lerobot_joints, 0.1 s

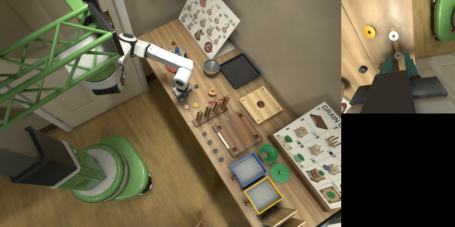R joints -59 60 111 113 -54 -85 35, 645 -55 38, -1 0 -100, -99 13 1, 34. Torso joints 510. Base. Camera 295 -491 1203, 19 32 -93, 80 -60 -4
{"j1.pos": -58.5, "j2.pos": 59.8, "j3.pos": 111.1, "j4.pos": 113.2, "j5.pos": -54.4, "j6.pos": -85.1, "j7.pos": 35.2, "grip.pos": 36, "t1.pos": 510.3, "forward.pos": 0.0, "left.pos": 0.0, "turn_left.pos": 0.0}

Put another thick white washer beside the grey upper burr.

{"j1.pos": -58.5, "j2.pos": 59.6, "j3.pos": 111.3, "j4.pos": 112.9, "j5.pos": -54.2, "j6.pos": -84.8, "j7.pos": 35.4, "grip.pos": 36, "t1.pos": 510.2, "forward.pos": 0.1, "left.pos": -0.2, "turn_left.pos": 0.0}
